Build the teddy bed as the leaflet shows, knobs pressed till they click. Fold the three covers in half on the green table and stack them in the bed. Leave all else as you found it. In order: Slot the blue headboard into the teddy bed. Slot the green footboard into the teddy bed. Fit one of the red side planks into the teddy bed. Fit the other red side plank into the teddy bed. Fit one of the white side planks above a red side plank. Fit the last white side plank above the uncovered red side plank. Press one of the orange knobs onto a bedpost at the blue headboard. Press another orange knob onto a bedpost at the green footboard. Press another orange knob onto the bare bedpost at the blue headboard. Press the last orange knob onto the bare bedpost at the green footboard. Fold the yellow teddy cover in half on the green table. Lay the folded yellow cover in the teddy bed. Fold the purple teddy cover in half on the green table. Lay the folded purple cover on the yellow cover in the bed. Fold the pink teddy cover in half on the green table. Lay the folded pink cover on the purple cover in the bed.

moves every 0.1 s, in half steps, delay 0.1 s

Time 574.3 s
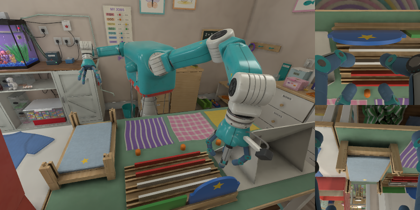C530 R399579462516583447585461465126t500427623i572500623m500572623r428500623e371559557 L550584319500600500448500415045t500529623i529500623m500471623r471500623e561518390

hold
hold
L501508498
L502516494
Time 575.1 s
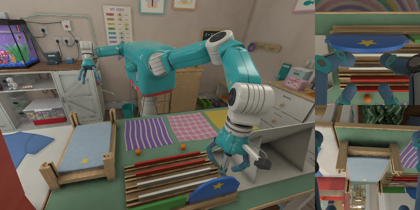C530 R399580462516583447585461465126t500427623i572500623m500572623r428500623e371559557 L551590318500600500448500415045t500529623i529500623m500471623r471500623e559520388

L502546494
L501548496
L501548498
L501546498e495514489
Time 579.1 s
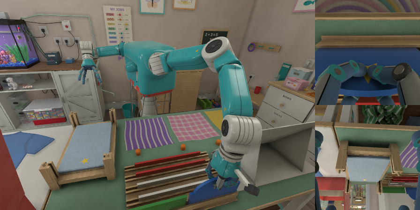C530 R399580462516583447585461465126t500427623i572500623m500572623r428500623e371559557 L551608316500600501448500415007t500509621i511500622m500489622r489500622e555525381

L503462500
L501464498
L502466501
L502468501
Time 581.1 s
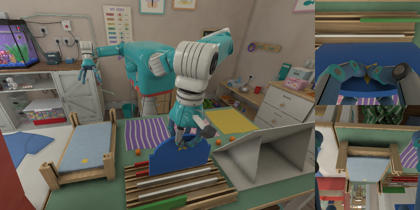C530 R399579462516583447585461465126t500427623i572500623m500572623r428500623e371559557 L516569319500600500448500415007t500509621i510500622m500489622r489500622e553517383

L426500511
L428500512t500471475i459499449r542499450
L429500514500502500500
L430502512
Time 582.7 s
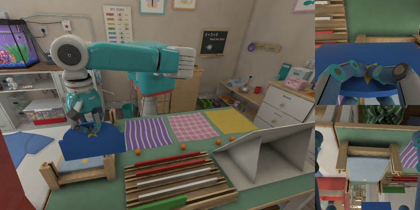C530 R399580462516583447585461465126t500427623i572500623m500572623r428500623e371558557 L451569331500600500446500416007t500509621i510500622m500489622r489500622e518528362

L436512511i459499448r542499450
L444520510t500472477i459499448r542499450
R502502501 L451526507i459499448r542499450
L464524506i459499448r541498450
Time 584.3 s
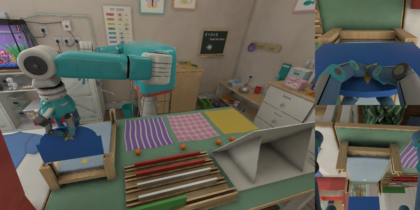C530 R399580462516583447585461465126t500427623i572500623m500572623r428500623e371559558 L433576334500600500446500416007t500509621i510500622m500489622r489500622e500532360

Li459498447r541498449
Li459498447r541498449
L502502501500502500500i459498447r541498449
L502504501501502498500i459498447r542498449
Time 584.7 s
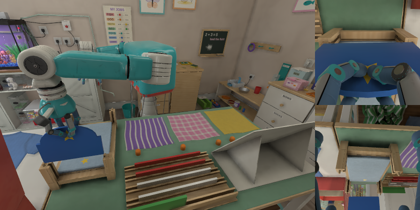C530 R399580462516583447585461465126t500427623i572500623m500572623r428500623e371558558 L433576334500600500446500416007t500509621i510500622m500489622r489500622e500532360

L500508503503500500500i459498447r542498449
L500510503504502501500t500473479i459498447r541498449
L502512501504502501500i459498447r541498449
L502512501503502500500i459498447r541498449
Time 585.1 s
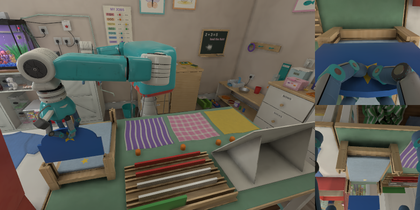C530 R399580462516583447585461465126t500427623i572500623m500572623r428500623e371559558 L433578334500600502445502417008t500509621i510500622m500489622r489500622e499533360

L499512502503502500500i459498447r541498449
L499508502i459498447r541498449
L502506501502500501500i459498447r541498449
L503504502502500501500i459498447r542498449
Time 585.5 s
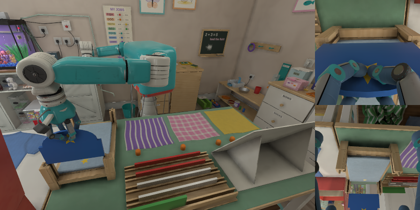C530 R399580462516583447585461465126t500427623i572500623m500572623r428500623e371559558 L432580334501600504444504417008t500509621i510500622m500489622r489500622e499534360

Li459498447r542498449
Li459498447r542498449
Li459498447r541498449
Li459498447r541498449
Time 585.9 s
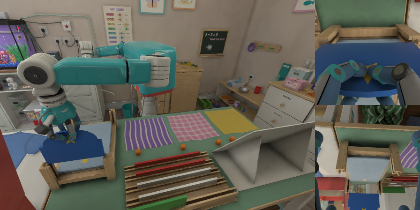C530 R399580462516583447585461465126t500427623i572500623m500572623r428500623e371558558 L433580334500600505444504417008t500509621i510500622m500489622r489500622e499534360

L502502501t500474479i459498447r542498449
L500506500i459498447r542498449
L500510500i459498447m500542446r542498449
L500512500i459498447r541498449
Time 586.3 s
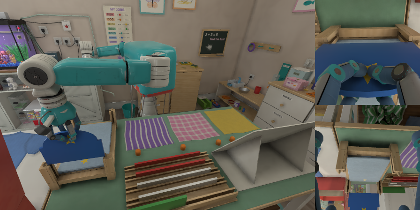C530 R399580462516583447585461465126t500427623i572500623m500572623r428500623e371558558 L432581334500600505444504417008t500509621i510500622m500489622r489500622e499534360

L502512501i459498447r541498449
L502510501t500474480i459498447r541498449
L502510501i459498447r541498449
L502510501i459498447r541498449
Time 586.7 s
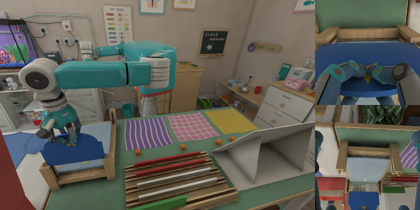C530 R399580462516583447585461465126t500427623i572500623m500572623r428500623e371559558 L432583334500600505444504417008t500509621i510500622m500489622r489500622e499535360

L502510501i459498447r541498449
L502510501i459498447r541498449
L502512501i459498447r541498449
L502512501i459498447r541498449
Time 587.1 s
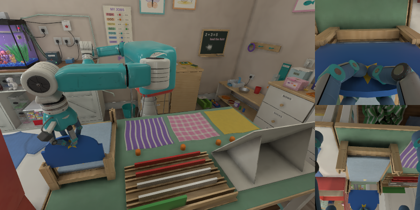C530 R399580462516583447585461465126t500427623i572500623m500572623r428500623e371559558 L432585334500600505444504417008t500509621i510500622m500489622r489500622e499536360

L502510501i459498447r542498449
L502510501i459498447r542498449
L502510501i459498447r541498449
L502512501i459498447r541498449
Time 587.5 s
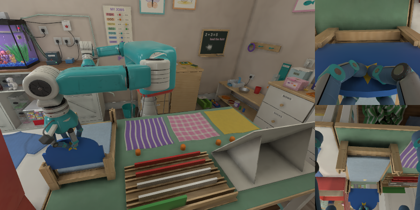C530 R399580462516583447585461465126t500427623i572500623m500572623r428500623e371558558 L432588334500600505444504417008t500509621i510500622m500489622r489500622e499537360

L502512501i459498447r541498449
L502510501t500475481i459498447r542498449
L502510501i459498447r542498449
L502510501i459498447r541498449
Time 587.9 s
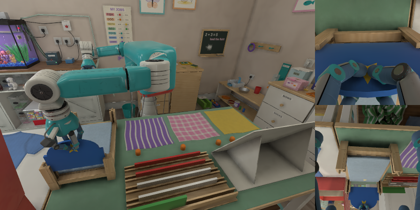C530 R399580462516583447585461465126t500427623i572500623m500572623r428500623e371559558 L432590334500600505444504417008t500509621i510500622m500489622r489500622e499537359

L502510501i459498447r541498449
L502510501i459498446r541498448
L502512501i459498446r541498448
L502512501i459498446r541498448
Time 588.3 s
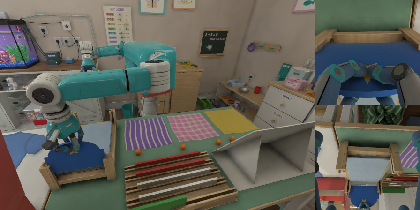C530 R399580462516583447585461465126t500427623i572500623m500572623r428500623e371559558 L432592334500600505444504417008t500509621i510500622m500489622r489500622e499538359

L502512501i459498446r541498448
L502510501i459498446r541498448
L502510501i459498446r541498448
L502510501i459498446m500542445r541498448
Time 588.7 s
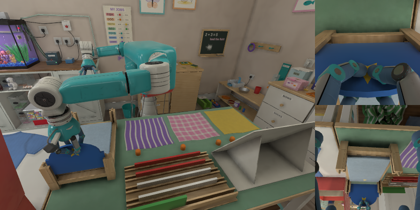C530 R399580462516583447585461465126t500427623i572500623m500572623r428500623e371559558 L432595334500600505444504417008t500509621i510500622m500489622r489500622e499539359

L502512501i459498446r541498448
L502512501i459498446r541498448
L502510501t500475482i459498446r541498448
L503510500i459498446r541498448
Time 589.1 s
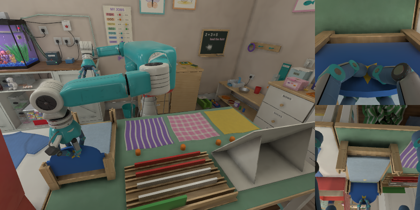C530 R399580462516583447585461465126t500427623i572500623m500572623r428500623e371559558 L432597334500600505444504417008t500509621i510500622m500489622r489500622e499540359

L503510500i459498446r541498448
L502510501i459498446r541498448
L502512501i459498446r541498448
L502512501i459498446r541498448
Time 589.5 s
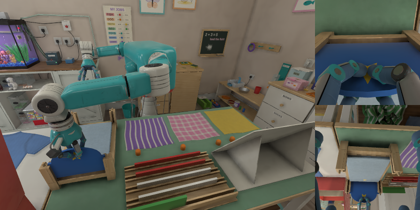C530 R399580462516583447585461465126t500427623i572500623m500572623r428500623e371559558 L432599334500600505444504417008t500509622i510500622m500489622r489500622e499541359

L500510500i459498446r541498448
L500510500i459498446r541498449
L502510501i459498446r541498449
Li459498446r541498449
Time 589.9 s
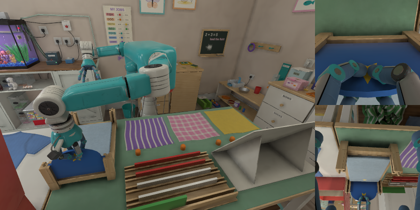C530 R399579462516583446585461465126t500427623i572500623m500572623r428500623e371558558 L432601334500600504444504417008t500509621i510500622m500489622r489500622e499541359

L501502498i459498446r541498449 B500500500
Li459498446r542498449
L502502501i459498446r541498449
Li459498446r541498449
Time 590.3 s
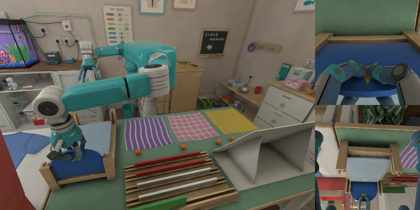C530 R399580462516583447585461465126t500427623i572500623m500572623r428500623e371559558 L432601334500600505444504417008t500509621i510500622m500489622r489500622e499541359

Lt500476482i459498446r541498449
Li459498446r541498449
Lt500487492i472498477m499529477r528498478
Lt500499500i499500500m500501500r501500500
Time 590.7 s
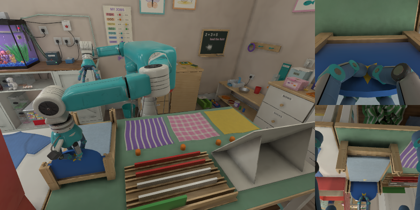C530 R399580462516583447585461465126t500427623i572500623m500572623r428500623e371559558 L432601334500600505444504417008t500510621i510500622m500489622r489500622e499541359

Lt500501500i501500500m500499500r499500500
Lt500502500i503500500m500497500r497500500
Lt500503499i504500499m500497499r497500499
Lt500508500i509500500m500492500r492500500
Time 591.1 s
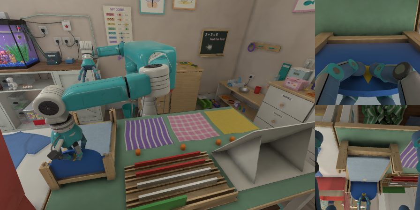C530 R399580462516583447585461465126t500427623i572500623m500572623r428500623e371558558 L432601334500600505444504417014t500512622i513500623m500486623r486500623e499541359

Lt500517500i517500500m500485500r485500500
Li513500501
Lt500509501m500492501r492500501
Lt500502501
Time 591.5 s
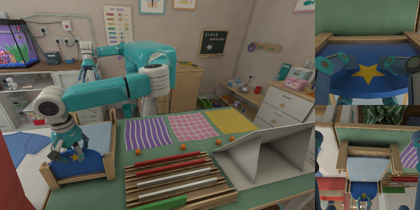C530 R399580462516583447585461465126t500427623i572500623m500572623r428500623e371559558 L432601334500600505444504417041t500528622i526500623m500473623r474500623e499541359

Lt500499501
Lm500501500
hold
hold
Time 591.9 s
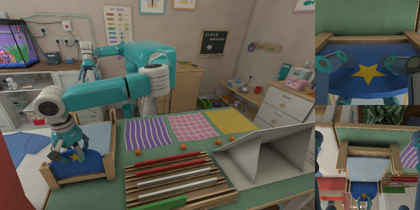C530 R399580462516583447585461465126t500427623i572500623m500572623r428500623e371558558 L432601334500600505444504417043t500528623i528500623m500472624r472500623e499541359

L502488501
L502472501
L502454501
L502444501
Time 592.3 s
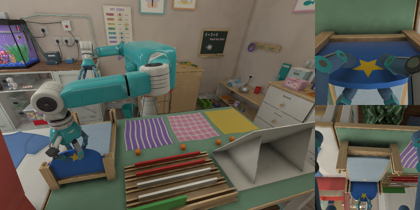C530 R399580462516583447585461465126t500427623i572500623m500572623r428500623e371558558 L432597334500600505444504417042t500528623i528500623m500472624r472500623e499540359

L504450501
L507464500
L519480494498498499500
L538490488
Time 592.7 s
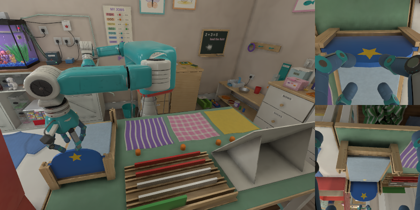C530 R399580462516583447585461465126t500427623i572500623m500572623r428500623e371558558 L433587334500600504444504417042t500528623i528500623m500472624r472500623e500537360

L557496482497498500500
L571496476497496500500
L581498472
L585500470497498500500
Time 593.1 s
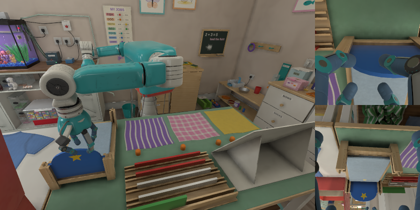C530 R399580462516583447585461465126t500427623i572500623m500572623r428500623e371559558 L446585329501600502446502416042t500528623i528500623m500472624r472500623e509534360

L587500471497498500500
L585500470497498500500
L580502470
L571504472500498500500
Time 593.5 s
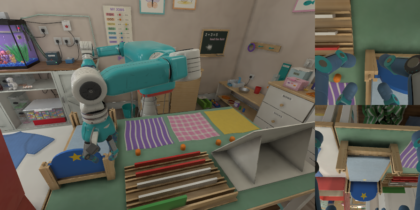C530 R399580462516583447585461465126t500427623i572500623m500572623r428500623e371559558 L465585322500600500447500415042t500528623i528500623m500472624r472500623e523530363

L570510471500498500500
L574518469
L577524467
L575530467
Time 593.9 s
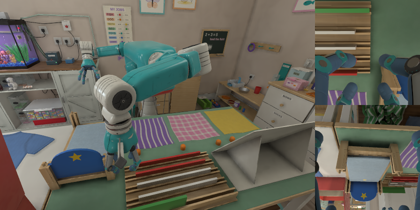C530 R399580462516583447585461465126t500427623i572500623m500572623r428500623e371559558 L480587315500600500448500415042t500528623i528500623m500472624r472500623e531527366

L575536467
L569540468
L561542472
L552544478
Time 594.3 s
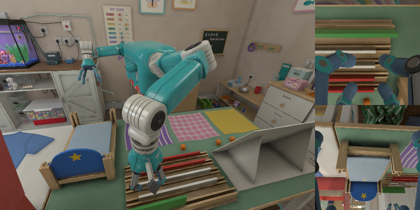C530 R399580462516583447585461465126t500427623i572500623m500572623r428500623e371559558 L496595308500600501448501415042t500528623i528500623m500472624r472500623e534526367

L542548483
L528550488
L513554495
L504560498
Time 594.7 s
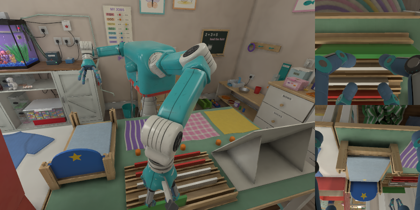C530 R399580462516583447585461465126t500427623i572500623m500572623r428500623e371559558 L504607305500600501448501415042t500528623i528500623m500472624r472500623e533530366

L501560498
L500558500
L500546503
L502532501
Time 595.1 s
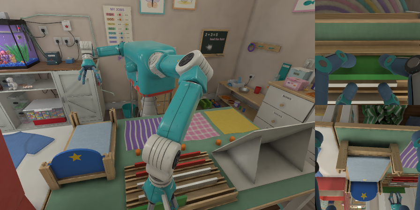C530 R399580462516583447585461465126t500427623i572500623m500572623r428500623e371559558 L504618305500600501448501415042t500528623i528500623m500472624r472500623e531534364

L502518501
hold
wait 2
Lt500495500i495500500m500506500r506500500
hold
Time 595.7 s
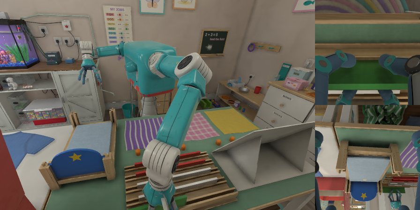C530 R399580462516583447585461465126t500427623i572500623m500572623r428500623e371558558 L504621305500600501448501415042t500528623i528500623m500472624r472500623e530535363

Lt500495500m500506500r506500500
Lt500495500i495500500m500506500r506500500
Lt500495500i495500500m500506500r506500500
Lt500495500i495500500m500506500r506500500
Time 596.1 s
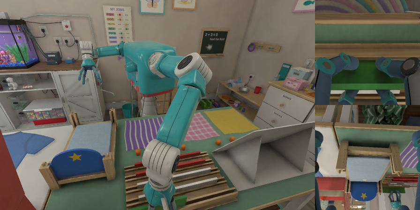C530 R399580462516583447585461465126t500427623i572500623m500572623r428500623e371558558 L504621305500600500448501415030t500522623i523500623m500479624r478500624e530535363

Lt500495500i495500500m500506500r506500500
Lt500495500i495500500m500507499r506500499
Lt500495500i495500500m500507499r506500499
Lt500495500i495500500m500506500r506500500
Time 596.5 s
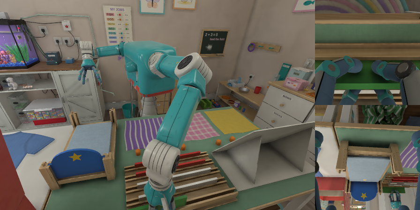C530 R399580462516583447585461465126t500427623i572500623m500572623r428500623e371559558 L504621305500600500448500415017t500515623i517500623m500485624r485500624e530535363

Lt500500499i495500500m500501500r503500500
Lt500498499i498500499m500503499r502500499
Lt500483490i478500486m500524484r522500485
Lt500470478i463500466m500539464r538500465
Lt500464467i457500450m500544446r543500448
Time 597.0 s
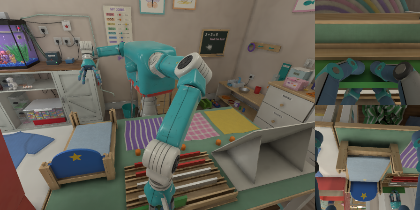C530 R399580462516583447585461465126t500427623i572500623m500572623r428500623e371559558 L504621305500600501448501415011t500513623i513500623m500489623r489500623e530535363

Lt500466468i458500452m500543447r542500450
Lt500467469
hold
Lt500468470r542500449
hold
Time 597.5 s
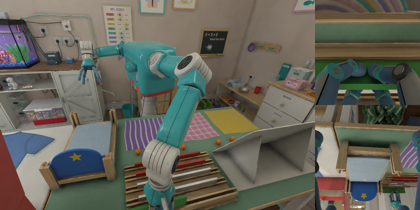C530 R399580462516583447585461465126t500427623i572500623m500572623r428500623e371559558 L504621305500600501448501415007t500510622i512500622m500490623r490500622e530536363

hold
L501484498
L501468498
L503462500
L503462500
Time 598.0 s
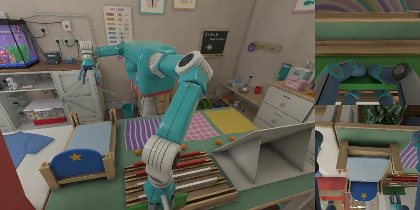C530 R399580462516583447585461465126t500427623i572500623m500572623r428500623e371558558 L504617305500600501448501415007t500510622i512500622m500490623r490500622e531534364

L503462500
L500462500
L500464503
L502466501
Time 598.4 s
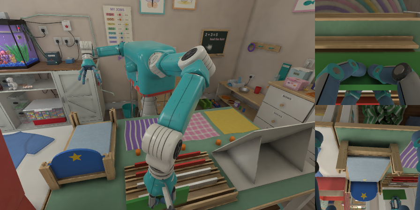C530 R399580462516583447585461465126t500427623i572500623m500572623r428500623e371558558 L504608304500600500448500415007t500510622i512500622m500490623r490500622e533530365

L502456501
L500444503
L499446509
L497452518t500468471m500543446
